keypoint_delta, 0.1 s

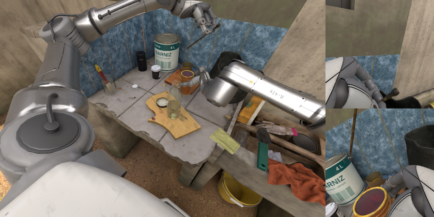R 112 370 515, -65 52 55, 65 1 76, 57, tips 13 15 134, 25 87 135, 6 89 136, -11 87 131. L 192 180 564, 58 69 -43, -71 16 -69, 0, tips 19 -46 122, 19 -61 123, 7 -49 67, -11 -46 60. Camera 496, 0 74 67, 100 0 0

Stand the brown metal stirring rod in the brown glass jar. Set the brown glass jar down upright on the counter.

R501499500509500511490500488t497531493i499482497m500493498r500496499 L484501479525483505521484509t499483492i504519489m500501501r500500500
